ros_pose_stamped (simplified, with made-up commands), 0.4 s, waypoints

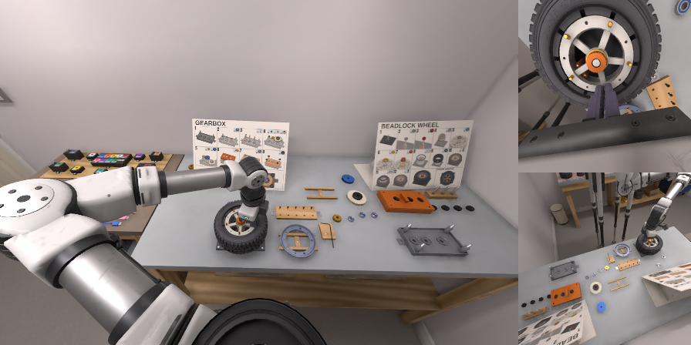R 602 18 91, 0 0 -100, 94 -33 0, 5. Base. Head 0 42. Camera 254 0 627, 74 0 -67, 0 -100 0
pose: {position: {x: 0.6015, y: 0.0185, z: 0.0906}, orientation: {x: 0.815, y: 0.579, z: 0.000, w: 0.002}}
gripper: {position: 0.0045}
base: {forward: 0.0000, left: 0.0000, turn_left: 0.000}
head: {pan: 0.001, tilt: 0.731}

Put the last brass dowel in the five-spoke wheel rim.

pose: {position: {x: 0.6015, y: 0.0185, z: 0.0936}, orientation: {x: 0.815, y: 0.579, z: 0.001, w: 0.002}}
gripper: {position: 0.0185}
base: {forward: -0.0001, left: -0.0001, turn_left: 0.000}
